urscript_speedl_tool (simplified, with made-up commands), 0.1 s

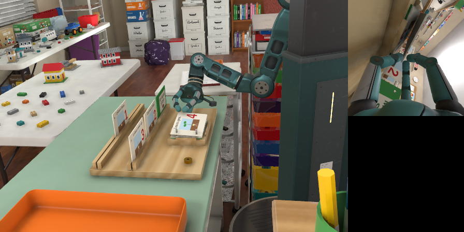R -9 494 1214, -35 21 -91, -8 -98 -19, 9, tips 0 -17 152, 9 5 151, -10 6 152. Base. Camera 1340, -3 39 92, 100 8 0

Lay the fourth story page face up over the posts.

speedl(in_tool([-0.003, -0.024, -0.032, 0.07, -0.01, -0.06]), a=5)
rq_move(238)
set_thumb([0.000, 0.000, 0.000])
set_index([0.000, 0.000, 0.000])
set_middle([0.000, 0.000, 0.000])
set_base([0.000, 0.000, 0.00])
